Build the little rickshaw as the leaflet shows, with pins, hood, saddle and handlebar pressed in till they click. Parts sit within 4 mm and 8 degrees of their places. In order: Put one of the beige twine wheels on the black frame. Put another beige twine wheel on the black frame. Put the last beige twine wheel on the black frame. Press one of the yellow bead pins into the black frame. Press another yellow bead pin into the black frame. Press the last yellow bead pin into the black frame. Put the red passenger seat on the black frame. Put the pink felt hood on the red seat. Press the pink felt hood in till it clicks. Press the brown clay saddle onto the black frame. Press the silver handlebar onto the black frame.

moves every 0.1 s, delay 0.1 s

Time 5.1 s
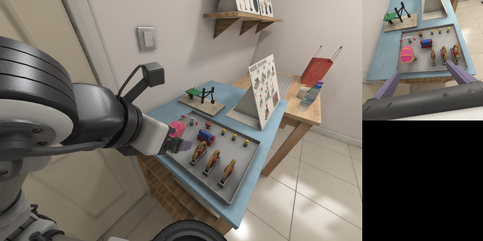C538 R493552304539572558583500445110e414580260 E509538

R500491500e500491500
R500486500e500486500
R500482500e500482500
R500477500e500477501
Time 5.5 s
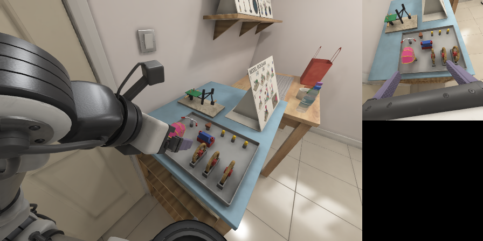C538 R493551304539572558583499445110e414579260 E509538

R500474500e500474501
R500474500e500474501
R500475500e500475500
R500477500e500477500
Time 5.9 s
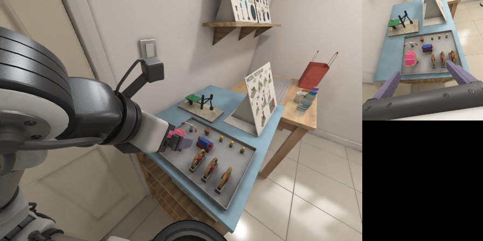C538 R493550304539572558583500445110e414578260 E509538

R500478500e500478500
R500478500e500478500
R500477500e500477500
R500477500e500477500
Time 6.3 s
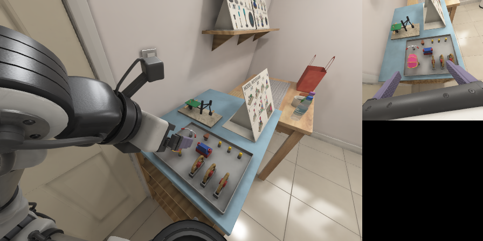C538 R493550304539572558583500445110e414578260 E509538

R500477500e500477500
R500479500e500479500
R500480500e500480500
R500480500e500480500
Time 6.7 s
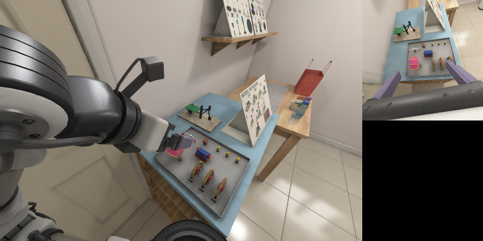C538 R493550304539572558583500445110e414578260 E509538

R500480500e500480500
R500480500e500480500
R500480500e500480500
R500479500e500479500
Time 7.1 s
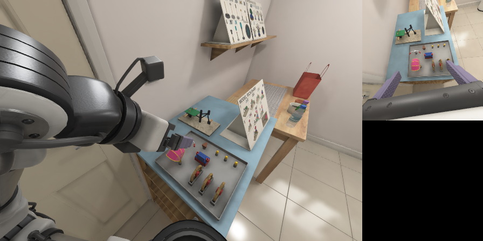C538 R493550304539572558583500445110e414577260 E509538

R500479500e500479500
R500479500e500479500
R500480500e500480500
R500481500e500481500
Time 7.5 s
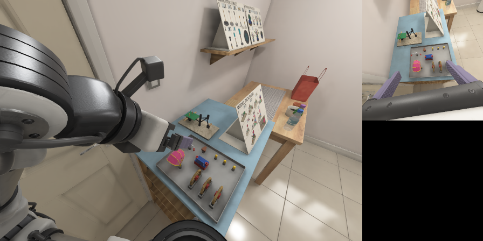C538 R493550304539572558583500445110e414578260 E509538

R500484500e499483499
R500489500e500488499
R500495500
hold
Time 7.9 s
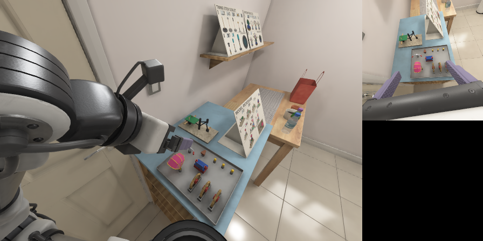C538 R493551304539572558583500445110e414579260 E509538

hold
hold
hold
hold
B499498503
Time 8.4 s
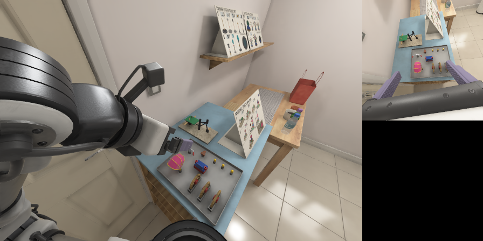C538 R493552304539572558583500445110e414580260 E509538

B498493509
B495487518
B493480527
B491474536
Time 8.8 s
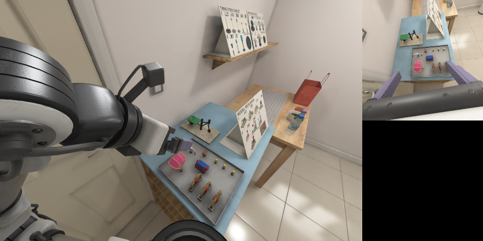C538 R493552304539572558583499445110e414580261 E509538

B490468543
B488464548
B487461552
B487458556
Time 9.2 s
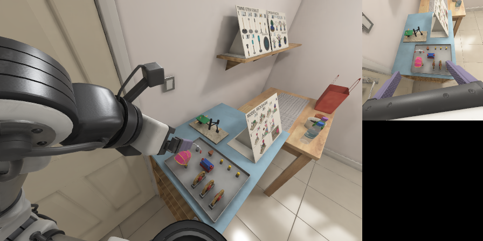C538 R493552304539572558583499445110e413580262 E509538

B487457559
B487456560
B487457558
B487458556
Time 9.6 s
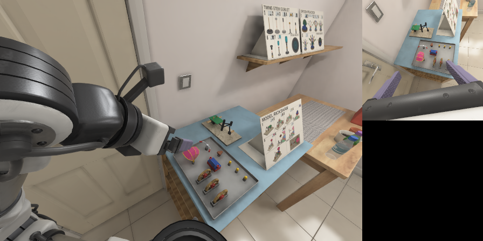C538 R493552304539571558583499445110e413580263 E509538

B488461552
B489465548
B490470542
B491475535
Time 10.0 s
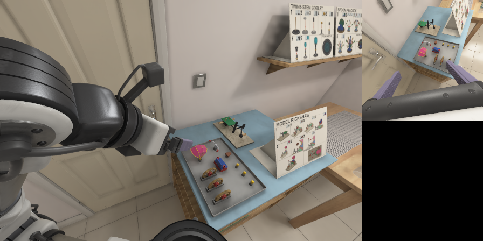C538 R493552304539571558583500445110e413580262 E509538

B493481526
B496487517
B498494509
hold
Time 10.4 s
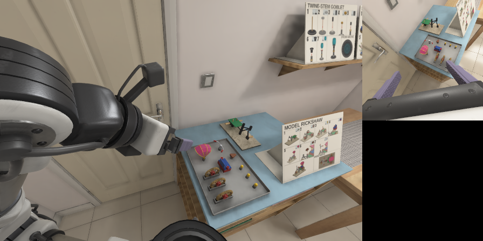C538 R493552304539571558583500445110e414580260 E509538

hold
hold
hold
hold
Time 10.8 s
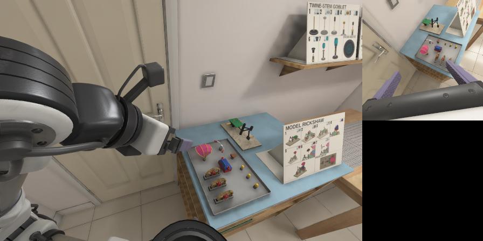C538 R493552304539572558583500445110e414580260 E509538

hold
B500499501
B499495506
B496487514
B494478523
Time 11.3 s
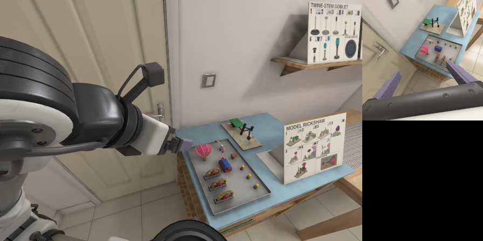C538 R493552304539572558583499445110e414580260 E509538

B492470531
B492465537
B491462540
B490460542
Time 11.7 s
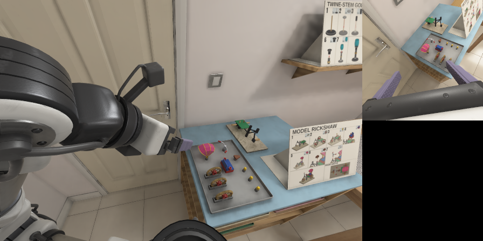C538 R493552304539572558583499445110e413580262 E509538

B490461542
B491463539
B492468534
B494474528
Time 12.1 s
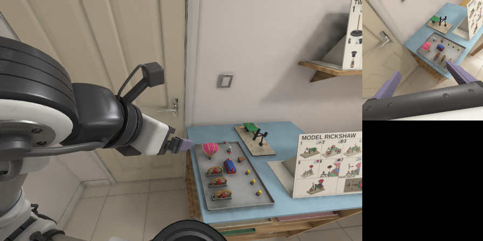C538 R493552304539571558583500445110e413580262 E509538

B496482520
B498490511
hold
B500498501
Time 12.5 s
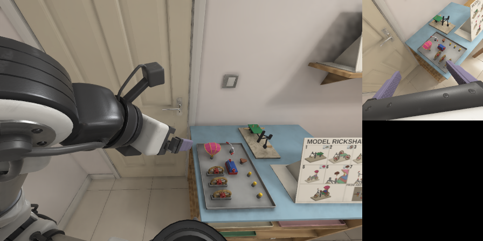C538 R493552304539572558583500445110e414580260 E509538

B500495501
B500491502
B500488502
B500485503
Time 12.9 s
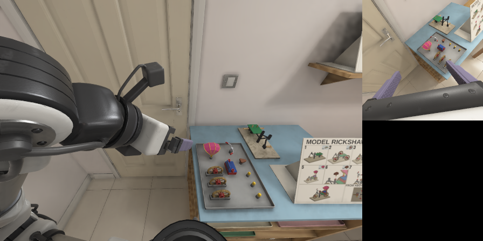C538 R493552304539572558583500445110e413580260 E509538

B500482504
B500480505
B500477506
B501474506
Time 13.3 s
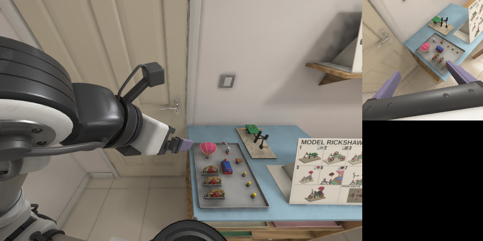C538 R493552304539572558583500445110e413580260 E509538

B501472506
B501470507
B501468508
B501465508
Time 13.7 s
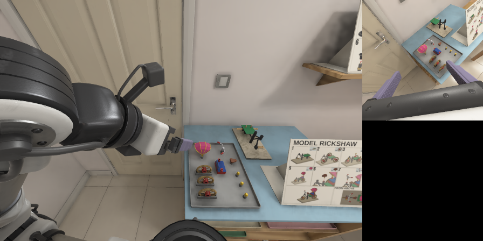C538 R493552304539572558583499445110e413580260 E509538

B501463508
B501461508
B501460509
B501458510
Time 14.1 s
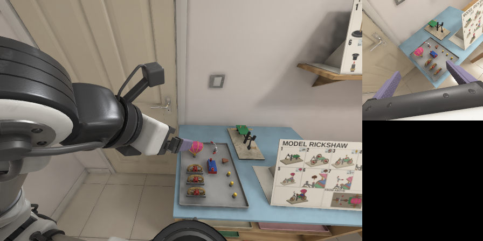C538 R493552304539572558583500445110e412580260 E509538

B501457510
B501455510
B501455510
B502454511
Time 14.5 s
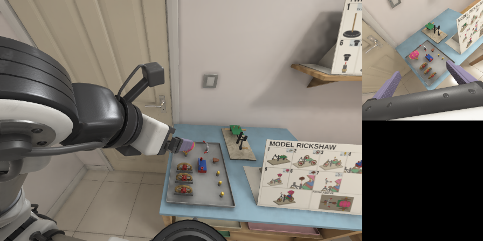C538 R493552304539572558583499445110e412580260 E509538

B502453511
B502452511
B501452511
B501452511
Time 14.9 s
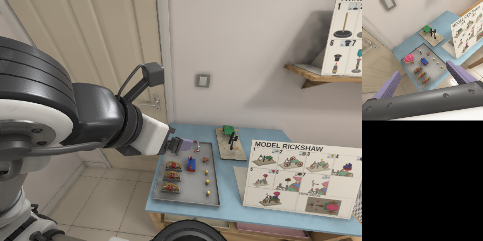C538 R493552304539572558583500445110e412580260 E509538

B501452511
B501453511
B501453511
B502454510
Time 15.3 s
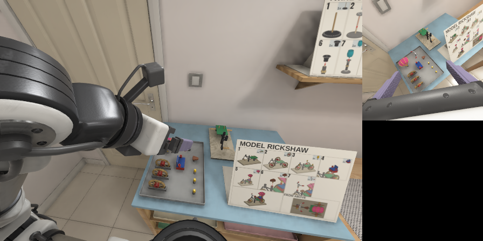C538 R493552304539572558583500445110e412580260 E509538

B502454510
B501456510
B501457510
B501458510
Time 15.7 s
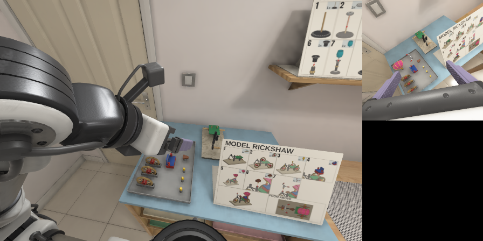C538 R493552304539572558583500445110e412580260 E509538

B501459509
B501461509
B501463508
B501466508
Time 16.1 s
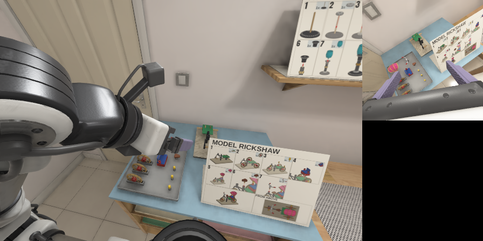C538 R493552304539572558583500445110e412580260 E509538

B501468507
B501470507
B501472507
B501474506
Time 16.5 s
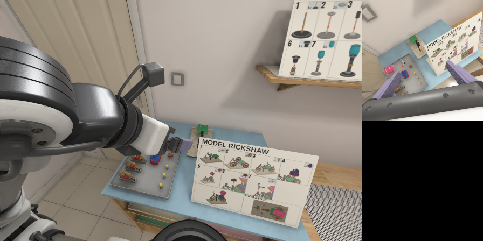C538 R493552304539572558583500445110e413580260 E509538

B500477505
B500480504
B500483504
B501485504
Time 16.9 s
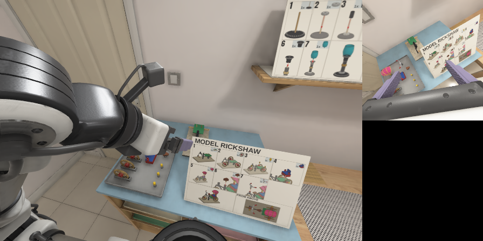C538 R493552304539572558583500445110e413580260 E509538

B500488503
B500491502
B500495501
hold
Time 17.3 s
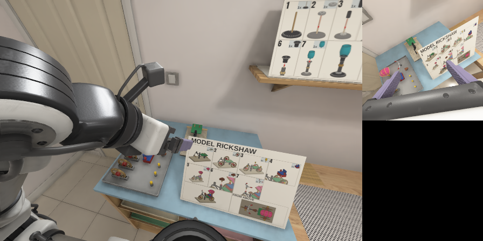C538 R493552304539572558583500445110e414580260 E509538

hold
hold
hold
hold
hold
